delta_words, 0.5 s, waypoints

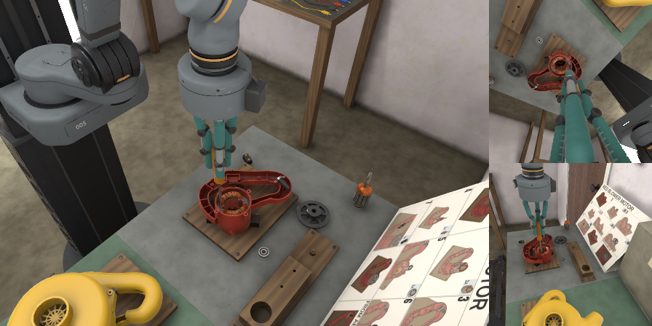R -37 466 431, -1 100 0, -78 -1 -63, 18. Camera 670, 1 73 68, 100 -2 0

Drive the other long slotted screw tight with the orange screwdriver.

R down 1 near 1 cw 11 close 8
